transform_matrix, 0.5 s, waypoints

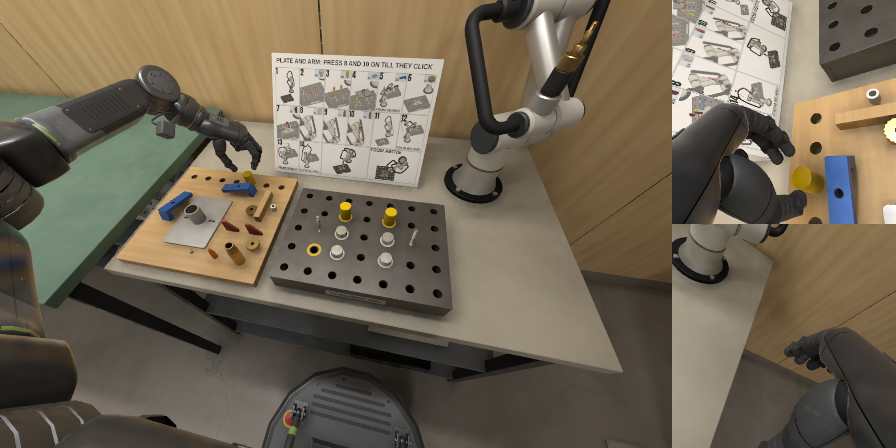R 349 -421 241, 0 0 -100, 99 -17 0, 96, tips 15 -12 123, 21 106 124, 4 106 125, -13 107 122, -28 104 102. L 591 370 86, -1 0 -100, -46 89 0, 34, tips 15 -22 124, 23 -71 125, 6 -71 125, -10 -40 66, -22 -39 60. Base. Head 12 44. Camera 154 17 493, 58 15 -80, 20 -98 -3
right matrix: 0.172 0.985 0.001 0.349 0.985 -0.172 0.000 -0.421 0.000 0.001 -1.000 0.241; gripper: 0.096; thumb: 0.015 -0.012 0.123; index: 0.021 0.106 0.124; middle: 0.004 0.106 0.125; ring: -0.013 0.107 0.122; little: -0.028 0.104 0.102
left matrix: -0.890 -0.456 -0.005 0.591 -0.456 0.890 0.000 0.370 0.005 0.002 -1.000 0.086; gripper: 0.034; thumb: 0.015 -0.022 0.124; index: 0.023 -0.071 0.125; middle: 0.006 -0.071 0.125; ring: -0.010 -0.040 0.066; little: -0.022 -0.039 0.060
base: 0.000 0.000 0.000
head: 0.209 0.767

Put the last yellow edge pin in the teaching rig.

right matrix: 0.172 0.985 0.001 0.349 0.985 -0.172 -0.001 -0.421 0.000 0.001 -1.000 0.241
left matrix: -0.890 -0.456 0.003 0.590 -0.456 0.890 0.002 0.369 -0.003 0.001 -1.000 0.055; little: -0.021 -0.039 0.059
